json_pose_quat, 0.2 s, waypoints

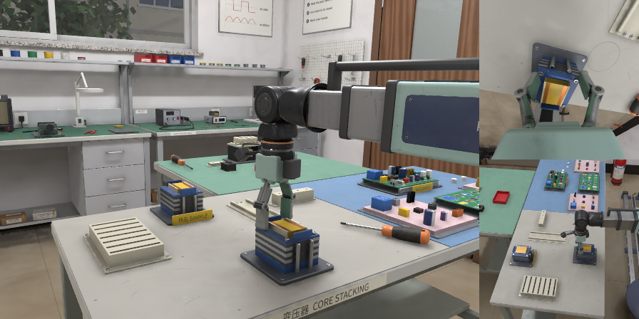R 621 50 79, 0 0 -100, 29 -96 0, 69. Base. Camera 25 510 343, 83 -52 -19, -53 -85 2
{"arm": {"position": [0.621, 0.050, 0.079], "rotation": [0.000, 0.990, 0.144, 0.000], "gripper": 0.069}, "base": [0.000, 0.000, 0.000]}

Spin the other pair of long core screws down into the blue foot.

{"arm": {"position": [0.620, 0.050, 0.078], "rotation": [0.000, 0.999, -0.032, 0.000], "gripper": 0.060}}
